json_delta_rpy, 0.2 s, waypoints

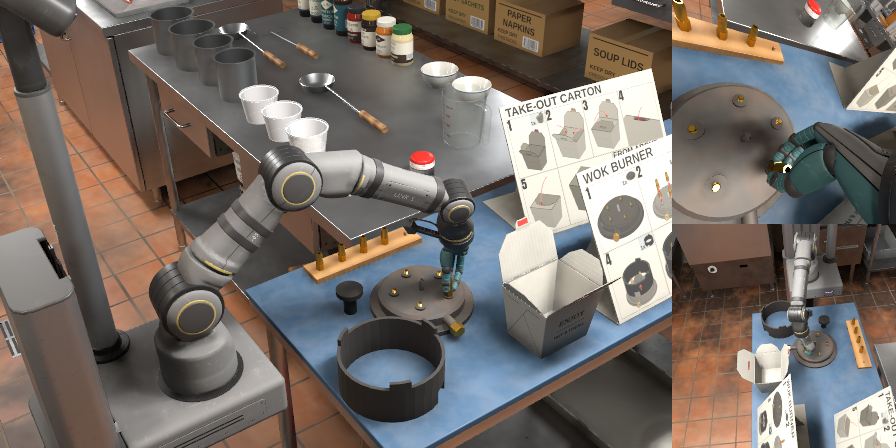R 557 -63 940, -32 -20 -93, 78 50 -38, 12, tips 13 28 104, 20 51 105, 5 53 105. Base. Camera -234 -1020 1906, 42 72 -55, 85 -53 -5

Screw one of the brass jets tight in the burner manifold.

{"arm": {"position": {"x": 0.1, "y": -0.1, "z": -0.4}, "rotation": {"roll": 0.0, "pitch": 0.0, "yaw": -19.5}, "grip": 0.00, "thumb": {"thumb_x": 0.8, "thumb_y": 9.9, "thumb_z": -2.9}, "index": {"index_x": -1.1, "index_y": -3.7, "index_z": -1.0}, "middle": {"middle_x": -0.4, "middle_y": -7.0, "middle_z": -2.3}}}
